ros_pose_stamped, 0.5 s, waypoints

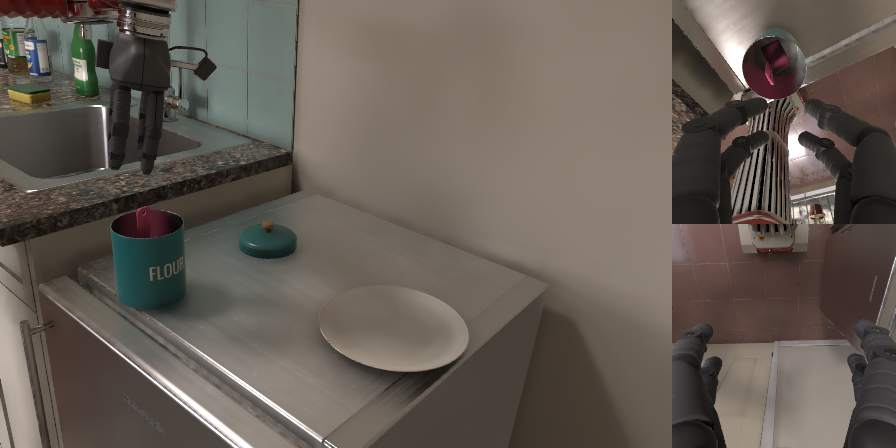R 467 64 333, 0 0 -100, 0 100 0, 126, tips 18 -74 147, 18 74 147, -18 74 147, -18 -74 147. L 343 472 213, -6 -16 -99, 88 -47 3, 34, tips 18 27 147, 18 -23 146, -18 -23 146, -18 23 146. Camera 993 90 457, -57 71 -41, 76 65 7
right_pose: {position: {x: 0.4668, y: 0.0637, z: 0.3332}, orientation: {x: 0.000, y: -1.000, z: 0.000, w: 0.001}}
right_gripper: {position: 0.1261}
right_thumb: {thumb_x: 0.0184, thumb_y: -0.0738, thumb_z: 0.1467}
right_index: {index_x: 0.0184, index_y: 0.0736, index_z: 0.1467}
right_middle: {middle_x: -0.0184, middle_y: 0.0736, middle_z: 0.1467}
right_ring: {ring_x: -0.0184, ring_y: -0.0736, ring_z: 0.1467}
left_pose: {position: {x: 0.3434, y: 0.4725, z: 0.2129}, orientation: {x: 0.855, y: 0.511, z: -0.066, w: 0.054}}
left_gripper: {position: 0.0336}
left_thumb: {thumb_x: 0.0184, thumb_y: 0.0265, thumb_z: 0.1466}
left_index: {index_x: 0.0184, index_y: -0.0230, index_z: 0.1463}
left_middle: {middle_x: -0.0184, middle_y: -0.0230, middle_z: 0.1463}
left_ring: {ring_x: -0.0184, ring_y: 0.0229, ring_z: 0.1463}

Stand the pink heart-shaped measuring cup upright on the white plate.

right_pose: {position: {x: 0.4666, y: 0.0638, z: 0.3333}, orientation: {x: 0.000, y: -1.000, z: 0.000, w: 0.001}}
left_pose: {position: {x: 0.3363, y: 0.4864, z: 0.1703}, orientation: {x: 0.705, y: 0.699, z: -0.108, w: 0.050}}
left_gripper: {position: 0.0335}
left_thumb: {thumb_x: 0.0184, thumb_y: 0.0247, thumb_z: 0.1458}
left_index: {index_x: 0.0184, index_y: -0.0249, index_z: 0.1460}
left_middle: {middle_x: -0.0184, middle_y: -0.0249, middle_z: 0.1460}
left_ring: {ring_x: -0.0184, ring_y: 0.0247, ring_z: 0.1460}
